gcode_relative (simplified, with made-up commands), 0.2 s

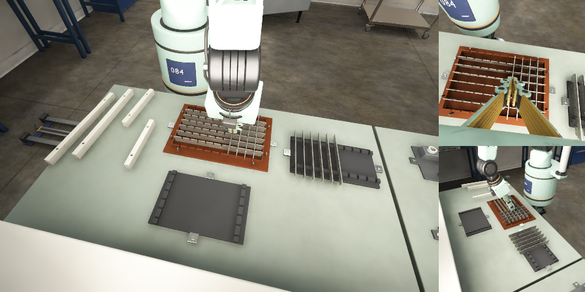R 423 270 54, -42 0 -91, 0 100 0, 1. Camera 909 310 581, -60 -10 -79, -20 98 3

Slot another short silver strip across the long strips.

G91 G1 X0.3 Y-0.1 Z-3.6 A0.0 B0.0 C0.0 S0.0
